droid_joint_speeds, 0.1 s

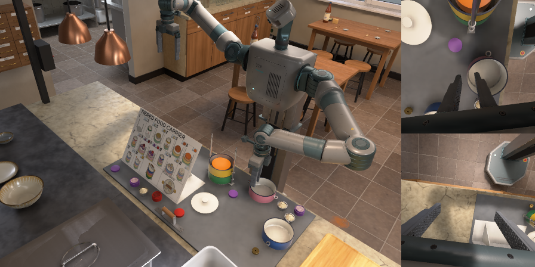R joints 24 112 2 120 -58 101 -151, 335 -501 459, 0 0 -100, 0 100 0, 128. L joints 80 50 -93 126 -102 85 -2, 475 226 123, 0 0 -100, -98 -19 0, 31. Torso joints 820. Base. Camera 1393 709 1102, -60 -54 -59, -69 72 4

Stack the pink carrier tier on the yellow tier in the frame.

[-0.01, 0.00, 0.00, 0.00, 0.00, 0.00, 0.00, 0.00, -0.09, 0.07, -0.03, -0.07, -0.08, -0.03, 0.00, 0.78, 0.000, 0.000, 0.000, 0.00]
